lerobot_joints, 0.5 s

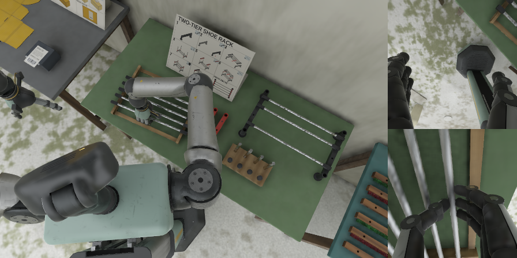R joints 79 9 -109 86 -68 -9 16, 475 -8 42, 0 0 -100, -87 50 0, 6, tips 0 -12 144, 23 11 146, 0 11 146, -23 12 146. L joints -21 129 23 123 -67 28 -126, 429 363 351, -1 0 -100, 0 -100 0, 126, tips 0 76 145, 23 -74 147, 0 -74 147, -23 -74 147. Torso joints 803. Base. Camera 25 -219 1260, 29 -1 -96, -8 -100 -1
{"right_j1.pos": 79.1, "right_j2.pos": 9.1, "right_j3.pos": -109.4, "right_j4.pos": 85.6, "right_j5.pos": -68.3, "right_j6.pos": -9.3, "right_j7.pos": 16.4, "right_grip.pos": 5, "right_thumb_x.pos": 0.0, "right_thumb_y.pos": -12.2, "right_thumb_z.pos": 143.6, "right_index_x.pos": 23.0, "right_index_y.pos": 11.0, "right_index_z.pos": 145.9, "right_middle_x.pos": 0.0, "right_middle_y.pos": 11.4, "right_middle_z.pos": 145.8, "right_ring_x.pos": -23.0, "right_ring_y.pos": 11.8, "right_ring_z.pos": 145.6, "left_j1.pos": -21.5, "left_j2.pos": 129.0, "left_j3.pos": 23.3, "left_j4.pos": 122.5, "left_j5.pos": -66.6, "left_j6.pos": 27.8, "left_j7.pos": -126.3, "left_grip.pos": 100, "left_thumb_x.pos": 0.0, "left_thumb_y.pos": 75.7, "left_thumb_z.pos": 144.9, "left_index_x.pos": 23.0, "left_index_y.pos": -74.1, "left_index_z.pos": 146.5, "left_middle_x.pos": 0.0, "left_middle_y.pos": -74.1, "left_middle_z.pos": 146.5, "left_ring_x.pos": -23.0, "left_ring_y.pos": -74.1, "left_ring_z.pos": 146.5, "t1.pos": 802.9, "forward.pos": 0.0, "left.pos": 0.0, "turn_left.pos": 0.0}

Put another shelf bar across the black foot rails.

{"right_j1.pos": 79.7, "right_j2.pos": 9.6, "right_j3.pos": -109.0, "right_j4.pos": 86.7, "right_j5.pos": -68.9, "right_j6.pos": -9.2, "right_j7.pos": 16.9, "right_grip.pos": 0, "right_thumb_x.pos": 0.0, "right_thumb_y.pos": 8.8, "right_thumb_z.pos": 132.6, "right_index_x.pos": 23.0, "right_index_y.pos": -1.6, "right_index_z.pos": 140.8, "right_middle_x.pos": 0.0, "right_middle_y.pos": 0.4, "right_middle_z.pos": 141.1, "right_ring_x.pos": -23.0, "right_ring_y.pos": 0.6, "right_ring_z.pos": 141.2, "left_j1.pos": -21.5, "left_j2.pos": 129.0, "left_j3.pos": 23.3, "left_j4.pos": 122.5, "left_j5.pos": -66.6, "left_j6.pos": 27.8, "left_j7.pos": -126.3, "left_grip.pos": 100, "left_thumb_x.pos": 0.0, "left_thumb_y.pos": 75.7, "left_thumb_z.pos": 144.9, "left_index_x.pos": 23.0, "left_index_y.pos": -74.1, "left_index_z.pos": 146.5, "left_middle_x.pos": 0.0, "left_middle_y.pos": -74.1, "left_middle_z.pos": 146.5, "left_ring_x.pos": -23.0, "left_ring_y.pos": -74.1, "left_ring_z.pos": 146.5, "t1.pos": 802.9, "forward.pos": 0.0, "left.pos": 0.1, "turn_left.pos": 0.0}
